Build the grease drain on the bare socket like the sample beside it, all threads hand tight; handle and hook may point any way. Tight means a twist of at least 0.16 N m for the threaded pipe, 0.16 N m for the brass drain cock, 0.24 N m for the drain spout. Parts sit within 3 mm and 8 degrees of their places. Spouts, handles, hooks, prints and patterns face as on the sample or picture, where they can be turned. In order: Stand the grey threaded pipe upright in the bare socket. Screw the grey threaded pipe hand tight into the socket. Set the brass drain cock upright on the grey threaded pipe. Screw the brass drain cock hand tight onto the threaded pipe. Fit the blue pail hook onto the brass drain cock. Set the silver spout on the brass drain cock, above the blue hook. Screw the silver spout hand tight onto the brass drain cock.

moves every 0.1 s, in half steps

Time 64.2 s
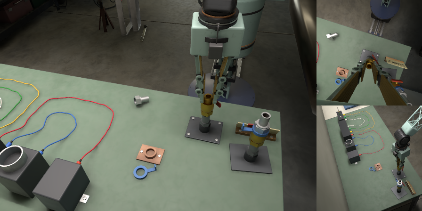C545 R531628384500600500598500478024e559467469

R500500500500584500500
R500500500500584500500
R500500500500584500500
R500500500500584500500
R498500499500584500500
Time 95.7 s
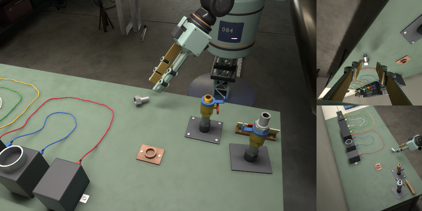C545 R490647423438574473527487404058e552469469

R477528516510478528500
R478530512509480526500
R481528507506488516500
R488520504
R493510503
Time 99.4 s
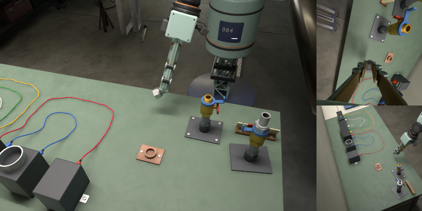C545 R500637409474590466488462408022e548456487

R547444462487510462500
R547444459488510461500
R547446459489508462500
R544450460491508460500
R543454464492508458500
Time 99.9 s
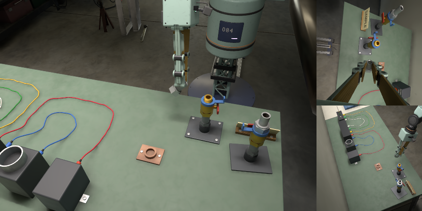C545 R513624400500591459465462414022e547452494

R539460466492508458500
R537466467492508458500
R533472472493506460500
R528476476493506460500
R524482478494506458500
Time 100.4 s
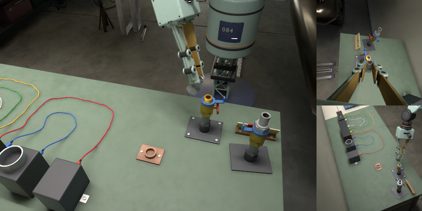C545 R522615392528584455448474419022e541454494

R521490480497506457500
R514494483499506458500
R512500486499504458500
R508506488499504461500
R507514490501504467500
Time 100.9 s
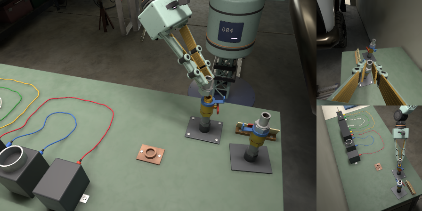C545 R527614387554570453438495422022e528465488

R506514494502502479500
R504512498
hold
R501502498
R500500500500500500500
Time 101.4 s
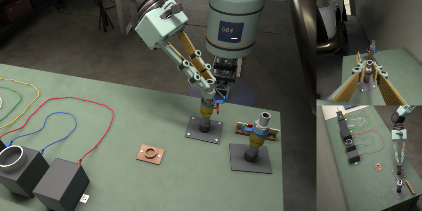C545 R528616387559565453437501422022e523470485

hold
hold
R500502500
R500506500
R500508500
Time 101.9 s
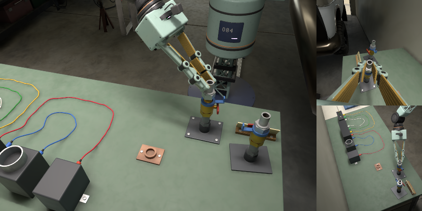C545 R528617386559565453437501422022e523470485

R502508501499500497500
R502508501
R500510500
R500510500
R500508500
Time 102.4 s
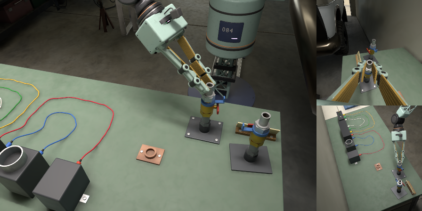C545 R528620386560564453437501422022e522472484

hold
hold
R500502500502500501522
hold
hold
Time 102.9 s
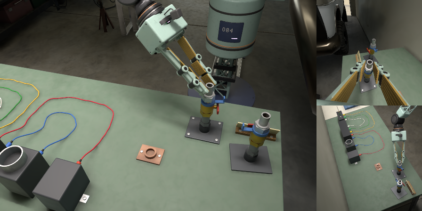C545 R528620386560565453437502422038e522472483

hold
hold
hold
R500500500499500502500
R500500500498496503500
R501498498498490506500
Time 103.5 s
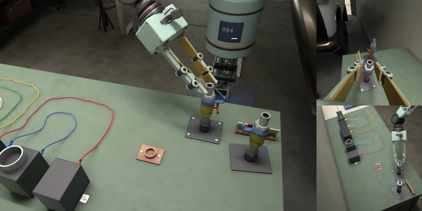C545 R528620387560565453439500421044e522472483

R499498497498482513500
R501498496497476519500
R501498496496472521500
R499498494496470521500
R499498494497468522500
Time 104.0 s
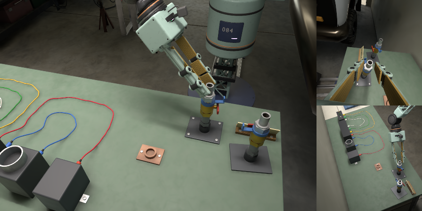C545 R527619385558574465460488409044e526471481

R502496494496468524500
R503498495496468524500
R502498497497470522500
R502498497499470523500
R502498497499468523500
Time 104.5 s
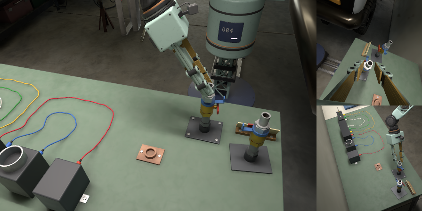C545 R528619384550584479492480402044e532470478

R505498496497468522500
R503500495497468522500
R504498498499468523500
R505496496499468523500
R504498498500468522500
